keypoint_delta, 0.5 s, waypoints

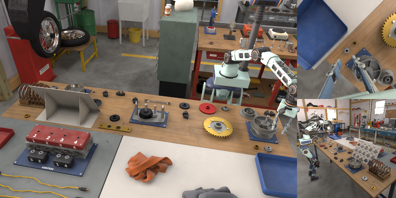R 799 927 1036, -1 100 1, -77 -1 63, 42. Base. Camera 1111, 2 58 82, 100 -3 0

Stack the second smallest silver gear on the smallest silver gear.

R493649499
